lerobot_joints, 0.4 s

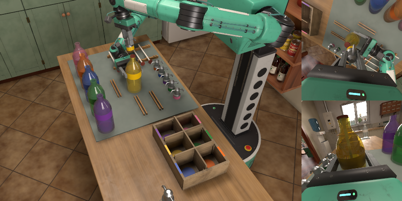R joints 57 42 -81 82 -10 54 -111, 603 -80 119, -6 100 1, 100 6 1, 79. L joints 109 -9 -106 61 -66 96 83, 601 -117 280, -6 23 -97, 27 -93 -23, 27. Torso joints 700. Base. Camera 979 984 1055, -28 -64 -71, -91 42 -2
{"right_j1.pos": 56.8, "right_j2.pos": 42.0, "right_j3.pos": -80.7, "right_j4.pos": 81.7, "right_j5.pos": -10.0, "right_j6.pos": 54.2, "right_j7.pos": -111.3, "right_grip.pos": 72, "left_j1.pos": 108.9, "left_j2.pos": -9.1, "left_j3.pos": -106.1, "left_j4.pos": 61.3, "left_j5.pos": -66.5, "left_j6.pos": 96.4, "left_j7.pos": 82.5, "left_grip.pos": 24, "t1.pos": 699.8, "forward.pos": 0.0, "left.pos": 0.0, "turn_left.pos": 0.0}

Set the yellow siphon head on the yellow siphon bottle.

{"right_j1.pos": 56.7, "right_j2.pos": 42.0, "right_j3.pos": -80.7, "right_j4.pos": 81.7, "right_j5.pos": -9.9, "right_j6.pos": 54.2, "right_j7.pos": -111.3, "right_grip.pos": 63, "left_j1.pos": 108.7, "left_j2.pos": -7.9, "left_j3.pos": -106.4, "left_j4.pos": 62.8, "left_j5.pos": -66.8, "left_j6.pos": 95.8, "left_j7.pos": 82.7, "left_grip.pos": 0, "t1.pos": 699.7, "forward.pos": 0.1, "left.pos": 0.1, "turn_left.pos": 0.0}
